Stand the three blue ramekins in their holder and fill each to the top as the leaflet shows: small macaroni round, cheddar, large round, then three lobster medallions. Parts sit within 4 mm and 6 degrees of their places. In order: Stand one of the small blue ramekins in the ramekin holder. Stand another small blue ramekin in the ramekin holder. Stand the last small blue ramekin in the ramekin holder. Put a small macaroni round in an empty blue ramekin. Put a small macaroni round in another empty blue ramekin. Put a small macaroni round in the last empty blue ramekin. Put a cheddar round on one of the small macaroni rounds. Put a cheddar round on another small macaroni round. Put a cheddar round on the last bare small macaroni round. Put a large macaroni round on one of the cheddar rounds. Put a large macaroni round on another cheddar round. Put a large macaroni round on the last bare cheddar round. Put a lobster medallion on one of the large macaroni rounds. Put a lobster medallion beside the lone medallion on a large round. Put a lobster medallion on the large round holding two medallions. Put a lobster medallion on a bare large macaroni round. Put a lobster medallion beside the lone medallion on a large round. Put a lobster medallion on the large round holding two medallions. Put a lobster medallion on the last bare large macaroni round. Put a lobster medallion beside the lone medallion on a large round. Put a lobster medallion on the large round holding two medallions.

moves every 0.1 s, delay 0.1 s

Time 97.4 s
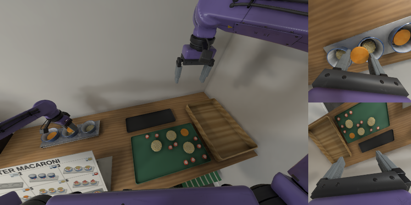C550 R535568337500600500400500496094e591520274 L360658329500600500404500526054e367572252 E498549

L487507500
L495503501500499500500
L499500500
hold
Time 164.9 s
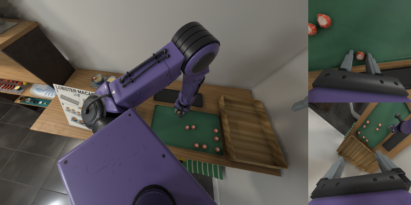C561 R604564272500600500434500575094e591517190 L544674327500600500413500550038e522540308 E549560

L500500500
L500500500500500500480
hold
hold
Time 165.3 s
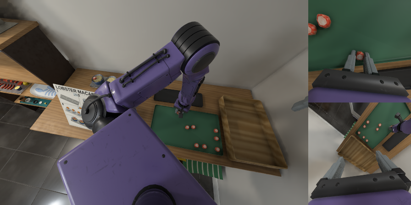C561 R604564272500600500434500575094e591517190 L544674327500600500413500550024e522540308 E549560

hold
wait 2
L500490500
L499479500500501500500
L495465502500502500500
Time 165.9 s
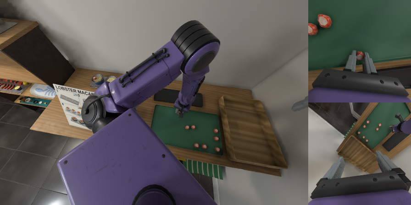C561 R604565272500600500434500575094e591517190 L544672327500600500413500550023e522539308 E549560

L488456505500505501500
L473456512500507501500
L459463519500509501500
L447476523499510500500
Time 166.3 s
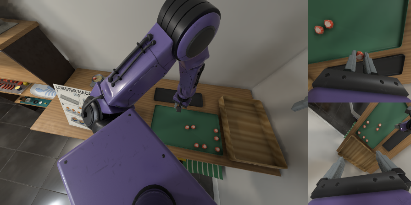C561 R604565273500600500434500575094e590517190 L538657331500600501417500556023e514527306 E549560

L442486526499511500500
L439494527500511500500
L438497527500511501500
L438499526500510501500
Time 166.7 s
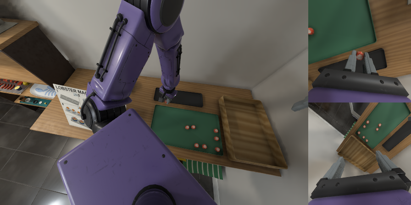C561 R604564272500600500434500575094e591517190 L517651340501600500425501567023e499518315 E549560

L438500526500510501500
L438501526500511501500
L438501527501511501500
L438501527501511501500
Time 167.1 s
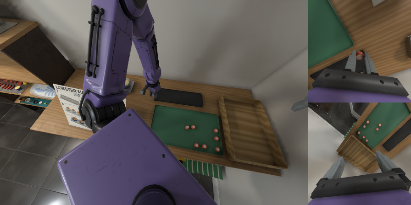C561 R604564272500600500434500575094e591517190 L492651351501600500437501577023e478517327 E549560

L438500527501511501500
L437500527500511501500
L437500527500510501500
L437500527500510501500
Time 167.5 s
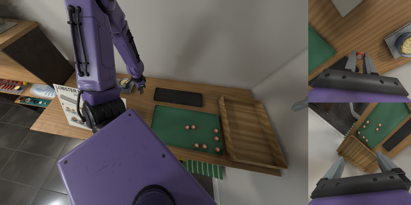C561 R604564272500600500434500575094e591517190 L472651359501600500447501585023e464517330 E549560

L437500527501510501500
L437501527501511501500e459511501
L437501527500511501500e468512502
L437501527500511501500e476513504
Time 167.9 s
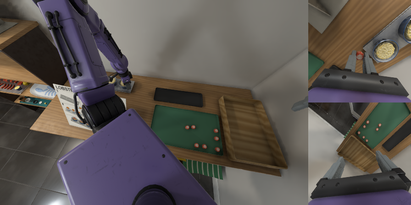C561 R604564272500600500434500575094e591517190 L449651369501600500458501591023e446521331 E549560

L437500527500511501500e480514505
L437500527501511501500e483515507
L438500527501510501500e485518509
L438500527500510501500e487520511
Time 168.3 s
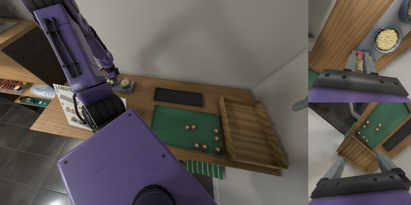C561 R604564272500600500434500575094e591517190 L423651380501600500473500596023e436528334 E549560

L439500526500510501500e488524513
L439500526500511501500e489528515
L440502526501511500500e490532515
L445503524501511500500e491534515
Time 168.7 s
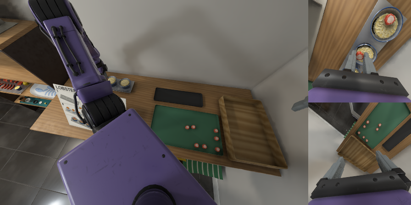C561 R604564272500600500434500575094e591517190 L404651389500600499485501599023e432535338 E549560

L453505521501510500500e490534512
L465507515501509501500e492529509
L477508510501507501500e494524507
L488506505e498514504
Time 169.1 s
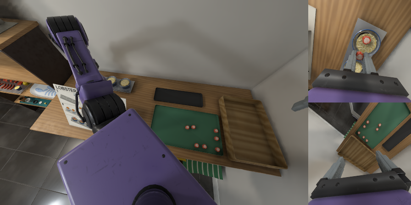C561 R604564272500600500434500575094e591517190 L387654396501600500498501600023e429547342 E549560

hold
hold
hold
hold
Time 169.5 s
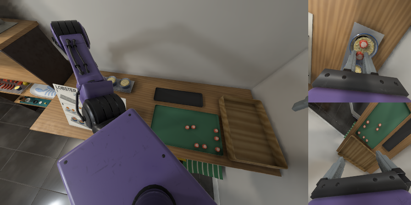C561 R604564272500600500434500575094e591517190 L385654397500600500500500600023e428551343 E549560

L500503500
L500506500
L500509500
L499509500
L499509500
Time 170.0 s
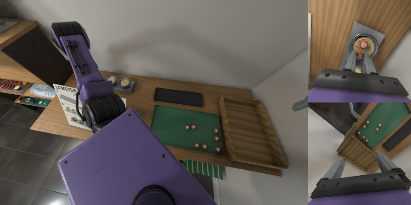C561 R604564272500600500434500575094e591517190 L385656397500600500500500600023e427552344 E549560

L500507500
L500505500
L500503500500500500510
L500501500500500500507
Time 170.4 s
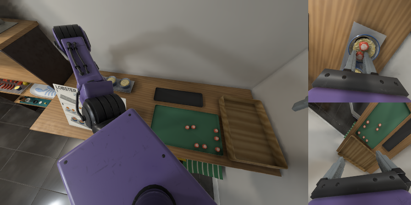C561 R604564272500600500434500575094e591517190 L385659397500600500500500600023e427555344 E549560

hold
hold
hold
hold
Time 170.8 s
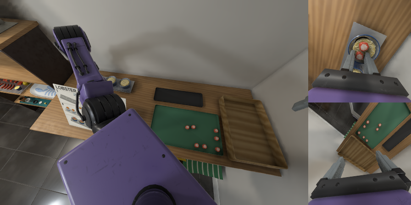C561 R604564272500600500434500575094e591517190 L385660397500600500500500600030e427555344 E549560

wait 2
L501491499
L504482498
L515474493
L529474487
L542476480
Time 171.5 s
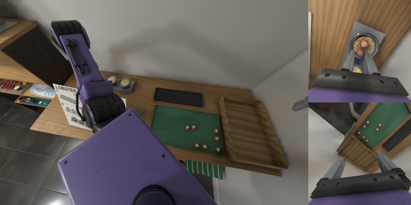C561 R604564272500600500434500575094e591517190 L387654396500600500500500600030e429549343 E549560

L551481476
L556486474
L557490473
L557492473
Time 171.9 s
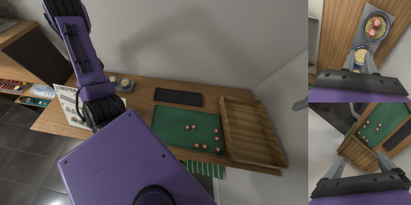C561 R604564272500600500434500575094e590517190 L407646387500600501500499600030e443530339 E549560

L557493473e534473487
L558495472e534477487
L558497472e533480486
L558498471e531482485
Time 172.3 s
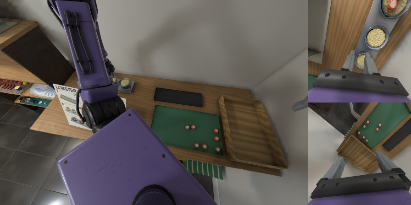C561 R604564272500600500434500575094e591517190 L425644379500600501500499600030e452522335 E549560

L558499472e531484485
L557500471e531487485
L557502471
L557503470
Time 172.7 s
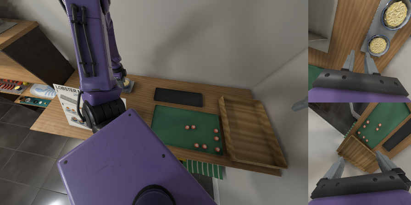C561 R604564272500600500434500575094e591517190 L449644367500600500500500600030e467515328 E549560

L556504470
L556504470
L555505470
L555505469
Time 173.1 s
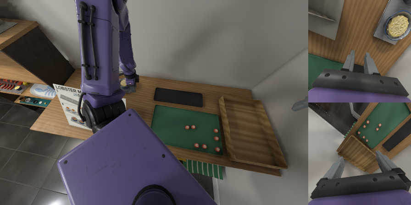C561 R604564272500600500434500575094e591517190 L467645357499600500500500600030e476514323 E549560

L555506468e532500481
L554505466e533501479
L553505464e532501477
L551504463e529501475
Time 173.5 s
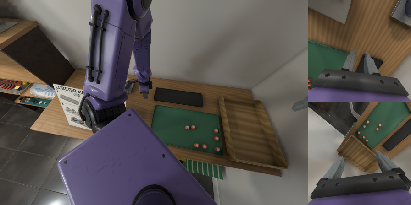C561 R604564272500600500434500575094e591517190 L487647346499600500500500600030e488513316 E549560

L548505462
L542504464
L536503468
L527502474
